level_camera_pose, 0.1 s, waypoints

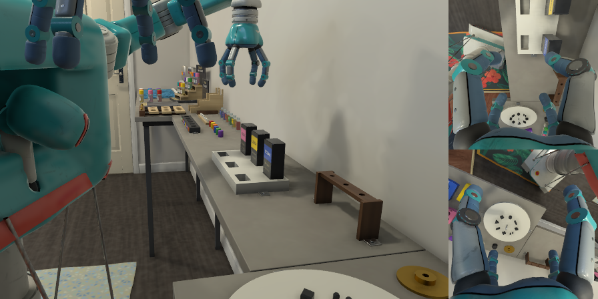R -86 -3 298, 0 100 0, 15 0 99, 126, tips 0 -73 123, 72 0 123, 0 72 123, -72 0 123. L 45 55 852, -1 100 0, 54 0 84, 80, tips 0 47 124, 47 0 123, 0 -47 123, -46 0 123. Base. Camera 321, 0 25 97, 100 -1 0
R479499325500600500515500599126t500500500i500500500m500500500r500500500 L511514463499600500554500584080t500500500i500500500m500500500r500500500 B500500500

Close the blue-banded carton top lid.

done
